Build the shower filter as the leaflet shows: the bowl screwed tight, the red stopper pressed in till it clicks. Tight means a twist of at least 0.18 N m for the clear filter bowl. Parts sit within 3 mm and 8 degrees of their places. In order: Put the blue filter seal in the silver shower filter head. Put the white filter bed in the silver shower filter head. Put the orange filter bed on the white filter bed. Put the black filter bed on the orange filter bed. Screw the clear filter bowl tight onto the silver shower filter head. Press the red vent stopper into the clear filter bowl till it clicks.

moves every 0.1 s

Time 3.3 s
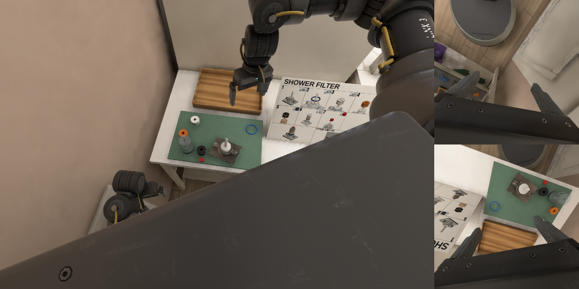C564 R527629357500600500407500462110e585548354 L430696282497600495403496478110e439641208

R498499499
hold
hold
hold
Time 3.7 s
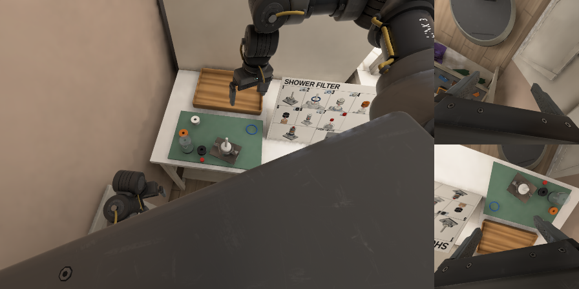C564 R527629357500600500407500462110e585548354 L430696282497600495403496478110e439641208

hold
hold
R499503500e500503500 L499503500e500503500
R500508500e500509500 L500508500e500509500
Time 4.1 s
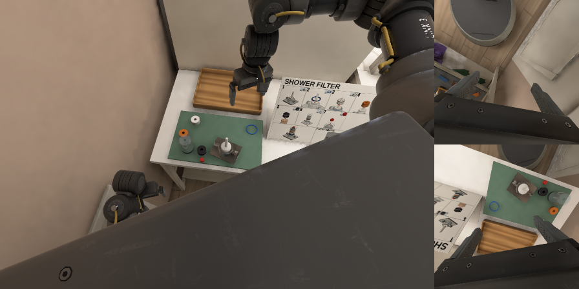C564 R527629357500600500407500463110e585547354 L430696282497600495403496478110e439641208

R501515500e500515500 L500515500e500515500
R501521500e500520500 L500521500e500520500
R500526500e500524500 L500526500e499522500
R499527500e500526500 L500527500e498523500
